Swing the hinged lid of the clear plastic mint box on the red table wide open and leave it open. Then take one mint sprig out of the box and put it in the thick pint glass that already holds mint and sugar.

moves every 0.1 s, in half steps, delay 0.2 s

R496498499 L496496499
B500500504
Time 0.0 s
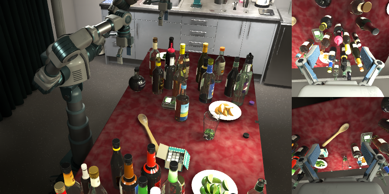C534 R471662575501600500537500593096e414623520 L525650675500600501537500593096e458627705

B499500514
B499500528
R496496501 B498500541
B498500553
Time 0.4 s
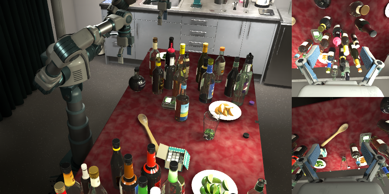C534 R473662579501600500533500594096e417623521 L522649680499600501533500595096e453627708

B497500562
B497500569
B497500573
B497500574
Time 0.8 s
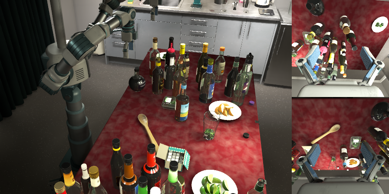C534 R476662596501600500516500599096e432623530 L507650705499600500515500599096e434627719

L497496495 B497499572
B497499567
B498500559
B498500549
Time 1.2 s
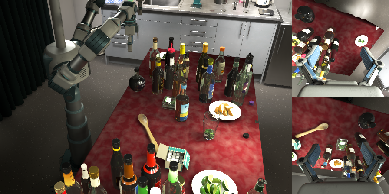C534 R476662617501600500494500600096e447623542 L482650730500600500493500600096e409627728

B498500537
B499500524
hold
hold
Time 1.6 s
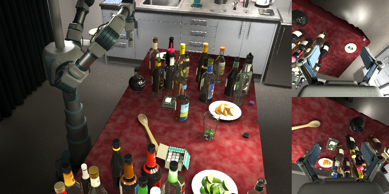C534 R474662628501600500482500598096e454623550 L467650741500600500482500598096e394627730

hold
hold
hold
hold
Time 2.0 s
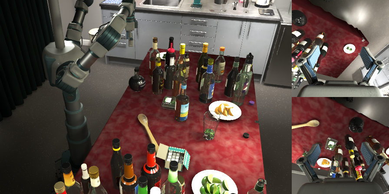C534 R475662628501600500482500598096e455623550 L467649741499600500482500598096e394627730

hold
hold
hold
hold
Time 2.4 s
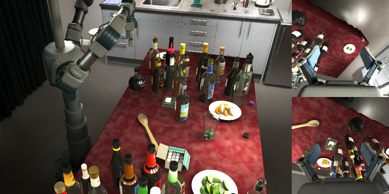C534 R474662628501600500482500598096e455623550 L467650741499600500482500598096e394627730

R516512490502504500500 L468540505502502498500
R535526484502508500500 L440584516501502494500
R545536481502512500500 L428610518500502492500
R549540483504512499500 L430616516501504494500
R555546479504512499500 L434618509501506494500
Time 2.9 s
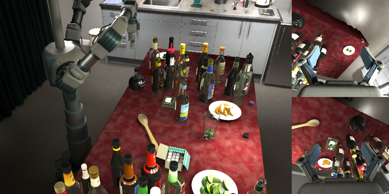C534 R480666626501600501486499599096e458626548 L459662743502600501482499598096e379637741

R554546477502512500500e521524491 L441612503501504494500
R537530483502508500500e512514497 L463574498499502496500
R516514490502504500500 L481532496500502500500
R506506490 L489510496
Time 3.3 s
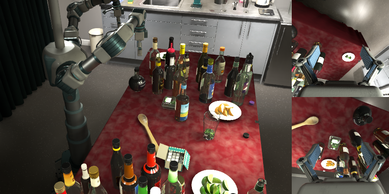C534 R491676622500600503495497600096e462631545 L446687746508600501485500599096e367662753

R504504491 L491508496
R505504495502502500500 L489510496500500500500
R505504497 L489512498
R505506497500502500500 L491512498500502498500
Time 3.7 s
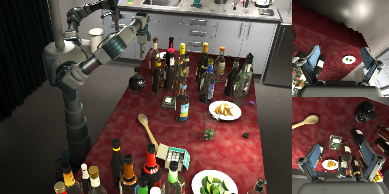C534 R493678621501600504496496600096e462632544 L444691746508600502486500599096e366667754

R505506495 L491512498
R505506495500502500500 L491510498
R505504495 L491510496
R505504495502502500500 L489512496502502500500
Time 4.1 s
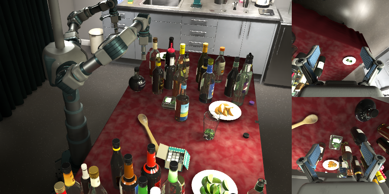C534 R495680621500600504498496600096e463633544 L443694746509600501487500599096e366674755

R505506495 L489512498
R505506495500502498500 L491512496
R507504494500502498500 L493510495500500498500
R507504494500502500500e503504503 L493512495e498522500
